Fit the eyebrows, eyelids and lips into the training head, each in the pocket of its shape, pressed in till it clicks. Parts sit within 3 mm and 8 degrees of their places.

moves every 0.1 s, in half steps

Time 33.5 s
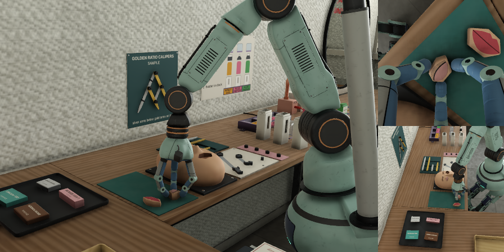C515 R494613502497599488409503542034t500475646i522513646m478513646e553486515

Rt500505500i495497500m505497500
Rt500503501i497498501m503498501
Rt500499500i501500500m499500500
Rt500502498i496498497m504498497
Rt500505497i492496496m508496496
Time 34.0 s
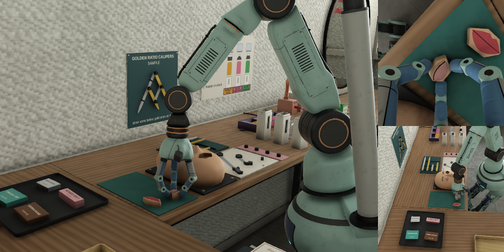C515 R494613502497599488409503542030t500477646i519511646m481511646e553486515

Ri493496497m507496497
Ri493496497m507496497
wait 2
R502480503i493497498
R505456511
R508434531498504501500
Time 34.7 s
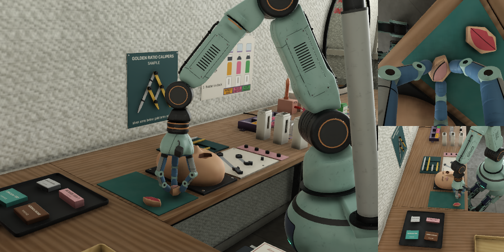C515 R494609503497599488409503542028t500477646i519511646m481511646e556484515

R512422552497506499500
R519424569496510501500
R523434583497514502500
R524446592495516503500
R525456596492518503500
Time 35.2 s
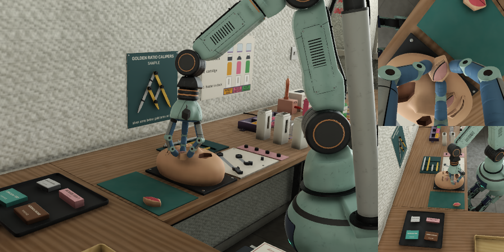C515 R499590522493598484414503552028t500477646i519511646m481511646e573478517

R527468599492520503500
R528478601495520503500
R526492598495520503500
R522506588495518503500
R515522562
